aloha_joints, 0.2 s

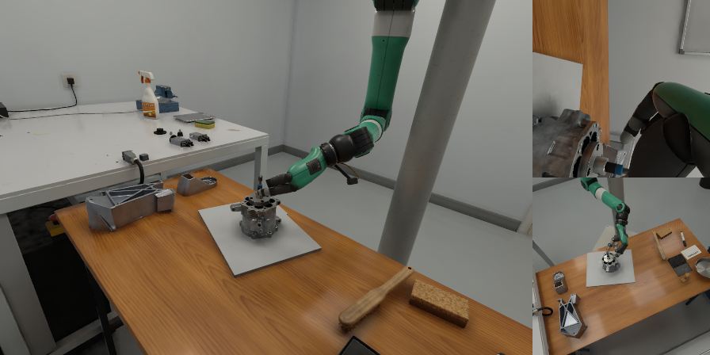R joints -61 -28 123 -57 -58 -1, 407 196 880, 72 -44 -54, 54 84 2, 33, tips 22 21 153, 22 94 155, 9 54 86. Camera 456 900 1224, -5 -91 -41, -100 3 6
[-1.070, -0.482, 2.144, -0.989, -1.016, -0.025, 0.28, 0.022, 0.021, 0.153, 0.022, 0.094, 0.155, 0.009, 0.054, 0.086]

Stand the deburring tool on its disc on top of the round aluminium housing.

[-1.183, -0.468, 2.237, -0.991, -1.172, -0.057, 0.48, 0.022, 0.003, 0.154, 0.022, 0.112, 0.155, 0.009, 0.054, 0.092]
